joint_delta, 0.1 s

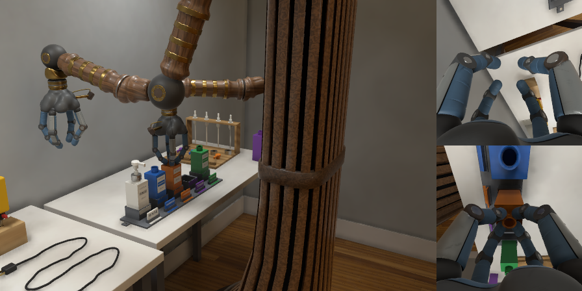R joints -9 -4 -32 97 -2 -94 86, 395 54 158, -1 0 -100, 71 -70 0, 20, tips 0 -20 179, 20 0 178, 0 20 179, -20 0 179. L joints 30 13 -20 95 5 -107 17, 614 364 280, 0 -1 -100, -91 -43 0, 50, tips 0 35 178, 34 0 179, 0 -35 179, -35 0 179. Torso joints 688. Base. Camera -549 1271 698, 49 -82 -30, -86 -52 0

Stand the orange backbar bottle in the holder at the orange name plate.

R500500500498501502500506t500497500i503500500m500503500r497500500 L500500500500500500500501t500500500i500500500m500500500r500500500
